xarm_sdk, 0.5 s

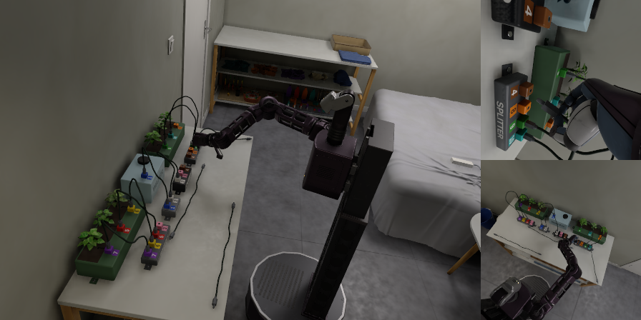R 670 -81 125, 43 -74 -52, 86 51 -1, 0, tips 15 30 90, 16 44 91, 6 38 53, -8 36 47, -18 35 42. Base. Camera 42 1280 1075, 23 -79 -57, -93 -36 12
arm.set_servo_cartesian([669.8, -81.2, 124.9, -179.1, 58.9, 121.3])
arm.set_gripper_position(0)
arm.move_thumb(15.2, 30.3, 89.7)
arm.move_index(15.9, 44.3, 91.3)
arm.move_middle(5.7, 37.8, 52.5)
arm.move_ring(-8.1, 36.2, 46.6)
arm.move_little(-18.4, 35.3, 42.4)
base.move(0.0, 0.0, 0.0)

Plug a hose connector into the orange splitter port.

arm.set_servo_cartesian([719.3, -113.5, 108.6, -179.8, 76.0, 124.2])
arm.move_thumb(17.1, 45.9, 80.8)
arm.move_index(19.2, 29.6, 80.4)
arm.move_ring(-8.2, 36.4, 46.4)
arm.move_little(-18.1, 35.3, 42.4)
base.move(0.1, 0.0, 0.0)
